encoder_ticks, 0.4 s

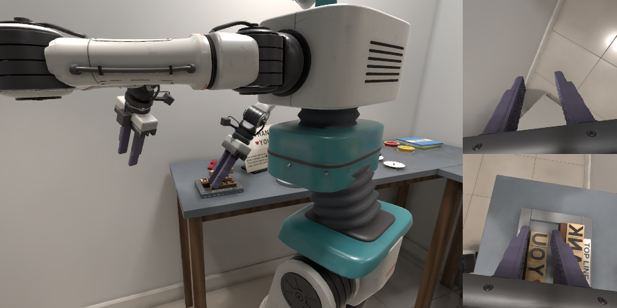R joints 87 16 -116 113 -132 40 50, 376 96 837, 21 52 -83, 93 -37 0, 34. L joints 88 73 -91 125 -119 76 -22, 481 332 957, 48 10 -87, -86 -18 -49, 46. Torso joints 375. Base. Camera -264 559 1174, 73 -62 -29, -65 -76 -1
3042,2231,723,3333,549,2500,2614,34,3050,2880,1012,3475,695,2911,1796,46,375,0,0,2048

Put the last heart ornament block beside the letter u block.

3102,2232,751,3381,604,2551,2647,52,3050,2860,1016,3469,708,2917,1796,46,374,0,0,2048
